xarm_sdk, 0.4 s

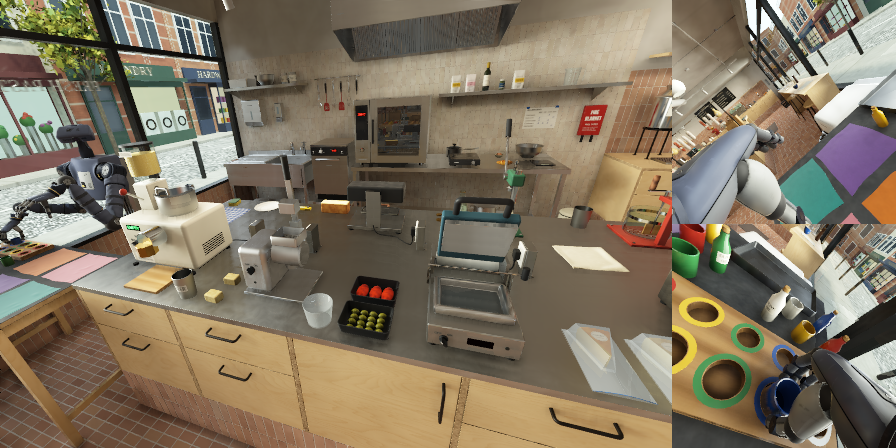R 411 -463 49, 0 1 -100, 99 -13 0, 47, tips 15 16 125, 21 78 126, 4 79 125, -12 73 122, -27 75 109. L 509 190 322, 41 -9 -91, -89 19 -42, 96, tips 15 12 123, 21 -106 124, 4 -106 125, -13 -107 122, -28 -104 102. Base. Camera 1253 2159 789, -85 -33 -42, -33 94 -7
right.set_servo_cartesian([410.7, -463.3, 48.8, -179.9, -0.4, 82.8])
right.set_gripper_position(416)
right.move_thumb(15.0, 16.3, 125.0)
right.move_index(21.0, 78.0, 125.8)
right.move_middle(4.0, 78.7, 125.4)
right.move_ring(-12.5, 72.6, 121.9)
right.move_little(-27.1, 74.7, 108.9)
left.set_servo_cartesian([509.1, 190.4, 321.9, -155.1, 0.0, -102.3])
left.set_gripper_position(850)
left.move_thumb(15.0, 12.0, 123.1)
left.move_index(21.1, -105.7, 124.2)
left.move_middle(4.0, -106.2, 125.3)
left.move_ring(-12.5, -106.9, 121.5)
left.move_little(-28.2, -104.4, 102.2)
base.move(0.0, 0.0, 0.0)

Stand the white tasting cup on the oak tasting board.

right.set_servo_cartesian([410.8, -463.3, 49.0, -179.9, -0.4, 82.7])
right.set_gripper_position(553)
right.move_thumb(14.9, 7.3, 125.0)
right.move_index(21.0, 85.6, 125.9)
right.move_middle(4.0, 85.7, 125.4)
right.move_ring(-12.5, 86.4, 121.9)
right.move_little(-27.1, 85.4, 109.9)
left.set_servo_cartesian([509.2, 190.5, 321.9, -155.1, -0.1, -102.3])
